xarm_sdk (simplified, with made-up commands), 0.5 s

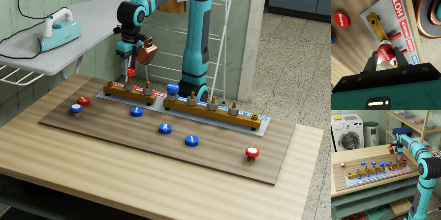R 600 -14 142, 0 0 -100, -99 11 0, 46. Base. Camera 2171 1005 1004, -77 -42 -48, -50 86 6
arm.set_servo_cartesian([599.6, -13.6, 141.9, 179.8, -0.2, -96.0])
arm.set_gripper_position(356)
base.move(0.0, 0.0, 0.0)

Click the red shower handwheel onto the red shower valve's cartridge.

arm.set_servo_cartesian([599.7, -12.6, 118.5, 179.8, -0.2, -96.2])
arm.set_gripper_position(279)
base.move(-0.1, 0.1, 0.0)
